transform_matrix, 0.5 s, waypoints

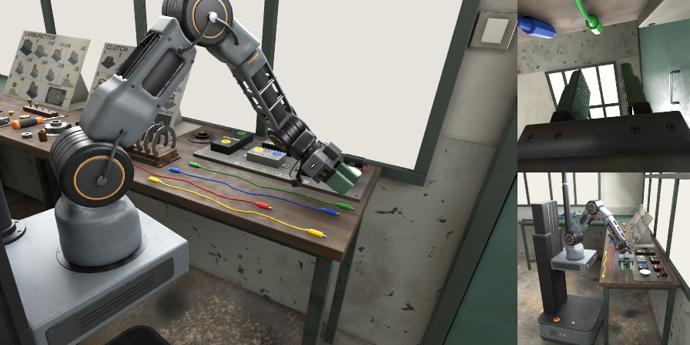R 518 -272 68, 20 -85 -50, 97 23 0, 40. Base. Camera -188 -544 425, 72 54 -43, 63 -78 7
matrix: -0.116 0.973 0.198 0.518 0.482 0.230 -0.846 -0.272 -0.869 -0.003 -0.496 0.068; gripper: 0.040
base: 0.000 0.000 0.000

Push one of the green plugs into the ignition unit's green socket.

matrix: -0.115 0.974 0.197 0.518 0.483 0.228 -0.846 -0.271 -0.868 -0.002 -0.496 0.022; gripper: 0.024
base: 0.000 0.000 0.001
